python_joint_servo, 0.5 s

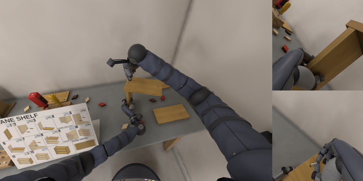R joints 70 10 -58 94 41 -93 46, 571 46 303, 0 0 -100, 94 34 0, 0, tips 18 35 106, 19 55 107, 6 44 72, -10 40 65, -21 39 59. L joints 18 3 -60 76 102 85 2, 564 48 120, 99 -16 0, -16 -98 -13, 9, tips 17 -34 124, 21 -58 125, 5 -57 125, -12 -55 119, -27 -54 108. Torso joints 782. Base. Head 0 47. Camera 129 0 673, 68 0 -73, 0 -100 0
right.servo_j([1.222, 0.175, -1.019, 1.642, 0.716, -1.622, 0.797])
right.gripper.move(0.000)
right.move_thumb(0.018, 0.035, 0.106)
right.move_index(0.019, 0.055, 0.107)
right.move_middle(0.006, 0.044, 0.072)
right.move_ring(-0.010, 0.040, 0.065)
right.move_little(-0.021, 0.039, 0.059)
left.servo_j([0.313, 0.061, -1.045, 1.329, 1.785, 1.476, 0.028])
left.gripper.move(0.009)
left.move_thumb(0.017, -0.034, 0.124)
left.move_index(0.021, -0.058, 0.125)
left.move_middle(0.005, -0.057, 0.125)
left.move_ring(-0.012, -0.055, 0.119)
left.move_little(-0.027, -0.054, 0.108)
torso.move(0.782)
base.move(0.000, 0.000, 0.000)
head.move(0.000, 0.821)

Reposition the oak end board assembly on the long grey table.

right.servo_j([1.239, 0.155, -1.025, 1.584, 0.742, -1.641, 0.767])
right.move_thumb(0.018, 0.036, 0.107)
right.move_index(0.018, 0.054, 0.108)
left.servo_j([0.312, 0.060, -1.042, 1.327, 1.791, 1.473, 0.033])
left.gripper.move(0.000)
left.move_thumb(0.023, -0.086, 0.089)
left.move_index(0.019, -0.029, 0.110)
left.move_middle(0.005, -0.044, 0.119)
left.move_ring(-0.011, -0.048, 0.115)
left.move_little(-0.026, -0.051, 0.107)
